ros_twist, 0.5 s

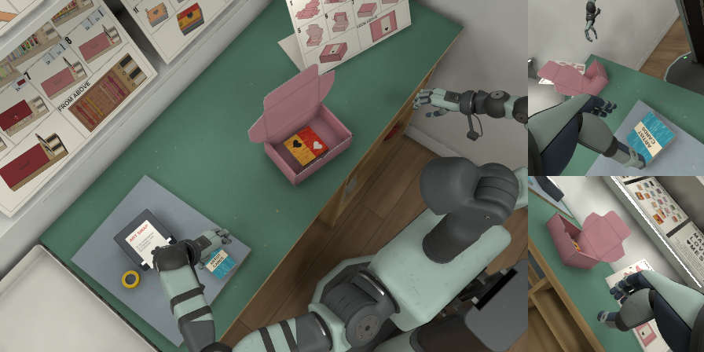R 351 -366 924, 39 18 -90, 82 38 43, 32, tips 13 17 104, 17 61 105, 4 62 105, -10 62 102. L 412 341 909, 0 0 -100, -12 99 0, 81, tips 12 9 104, 18 -88 105, 4 -90 105, -10 -91 102. Base. Camera 57 402 2119, 33 -23 -92, -64 -77 -4

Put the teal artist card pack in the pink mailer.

right_twist: {linear: {x: 0.000, y: 0.000, z: 0.000}, angular: {x: 0.00, y: 0.00, z: 0.00}}
right_gripper: {position: 0.032}
right_thumb: {thumb_x: 0.000, thumb_y: 0.000, thumb_z: 0.000}
right_index: {index_x: 0.000, index_y: 0.000, index_z: 0.000}
right_middle: {middle_x: 0.000, middle_y: 0.000, middle_z: 0.000}
right_ring: {ring_x: 0.000, ring_y: 0.000, ring_z: 0.000}
left_twist: {linear: {x: -0.002, y: 0.001, z: -0.149}, angular: {x: -0.02, y: 0.00, z: 0.01}}
left_gripper: {position: 0.081}
left_thumb: {thumb_x: 0.000, thumb_y: 0.020, thumb_z: -0.004}
left_index: {index_x: 0.000, index_y: -0.010, index_z: -0.001}
left_middle: {middle_x: 0.000, middle_y: -0.002, middle_z: -0.001}
left_ring: {ring_x: 0.000, ring_y: 0.000, ring_z: 0.000}
cmd_vel: {linear: {x: 0.000, y: 0.000}, angular: {z: 0.000}}
